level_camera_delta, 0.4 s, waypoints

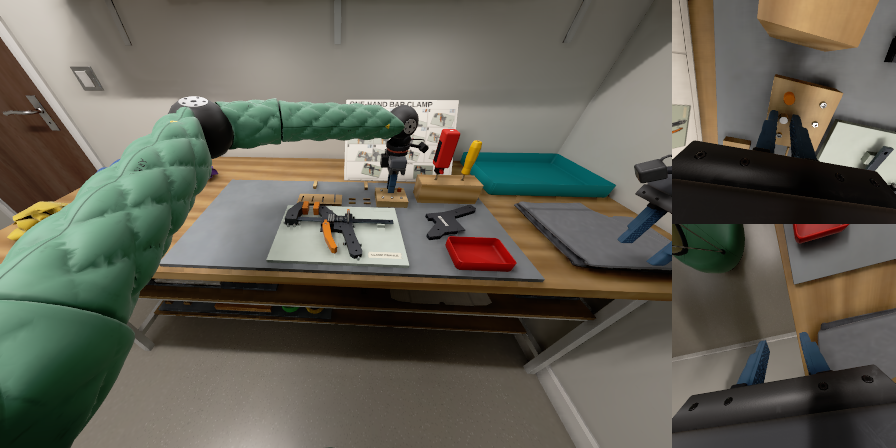R 536 280 278, 0 100 0, 6 0 100, 43. L 184 383 671, -1 100 0, -6 0 -100, 18. Base. Head 3 38. Camera 434, 0 63 78, 100 0 0

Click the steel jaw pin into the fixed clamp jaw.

R500500500 L500493500500500500482 B500500500
